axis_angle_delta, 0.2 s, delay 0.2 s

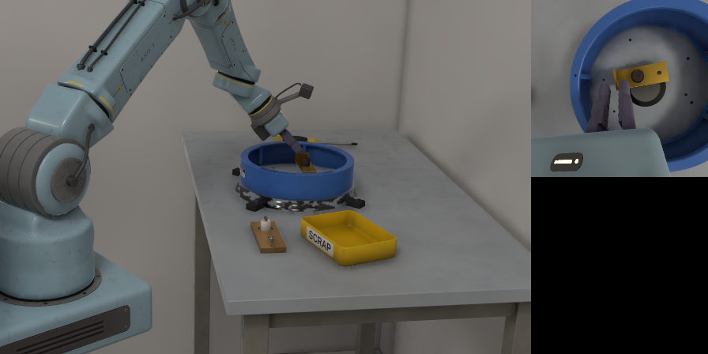R 705 139 80, 55 -35 -76, -54 -84 1, 13. Camera -506 -1114 609, 63 70 -32, 75 -66 3

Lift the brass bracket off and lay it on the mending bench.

position: 1.2 -0.4 -1.5; rotation: -0.61 0.39 0.69 0.5
